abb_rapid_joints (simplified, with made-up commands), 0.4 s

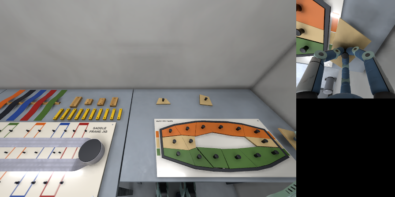R joints 65 36 70 11 68 38, 259 -540 74, 1 -2 -100, -27 -96 2, 9, tips 0 -13 146, 9 5 146, -12 7 146. Torso joints 131. Base. Head 0 46. Camera 68 210 562, 69 0 -72, 0 -100 0
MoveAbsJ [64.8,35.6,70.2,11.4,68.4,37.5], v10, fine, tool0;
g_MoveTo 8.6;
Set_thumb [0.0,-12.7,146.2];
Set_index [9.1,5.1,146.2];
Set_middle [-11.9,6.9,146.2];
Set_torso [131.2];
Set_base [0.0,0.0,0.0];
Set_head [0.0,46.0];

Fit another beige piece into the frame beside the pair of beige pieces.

MoveAbsJ [58.4,19.9,95.1,11.7,58.6,61.8], v300, fine, tool0;
g_MoveTo 0.0;
Set_thumb [0.0,-2.8,141.2];
Set_index [-4.1,-2.3,138.2];
Set_middle [1.0,-0.7,139.0];
Set_base [0.0,-0.2,0.0];
